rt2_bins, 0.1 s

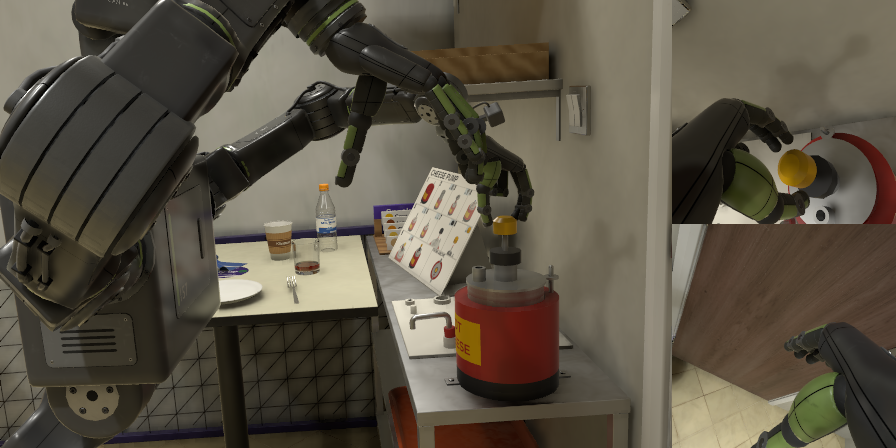R 379 -210 424, 0 0 -100, 100 0 0, 96, tips 15 -12 123, 21 106 124, 4 106 125, -13 107 122, -28 104 102. L 551 257 287, 1 -1 -100, -86 -51 -1, 50, tips 15 -14 124, 24 -79 126, 6 -79 126, -10 -41 65, -21 -39 58. Base. Camera 356 -837 501, -7 98 -19, 100 6 -6

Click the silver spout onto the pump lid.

0 128 128 128 128 128 128 0 128 128 128 128 128 128 128 128 128 128 128 128 128 128 128 125 133 133 128 128 133 183 128 127 128 128 128 128 128 128 128 128 128 128 128 128 128 128 128 128
